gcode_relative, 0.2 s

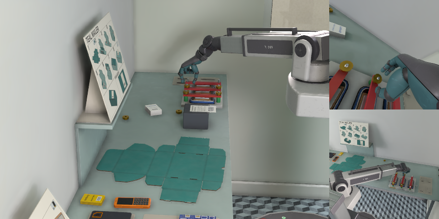R 614 -400 87, 0 0 -100, 99 -15 0, 42, tips 14 19 122, 24 76 123, 6 76 123, -9 32 78, -18 32 70. Base. Camera 250 2149 941, 17 -91 -37, -98 -19 0

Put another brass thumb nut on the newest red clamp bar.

G91 G1 X3.1 Y3.5 Z-11.9 A-0.1 B0.2 C5.0 S42.3
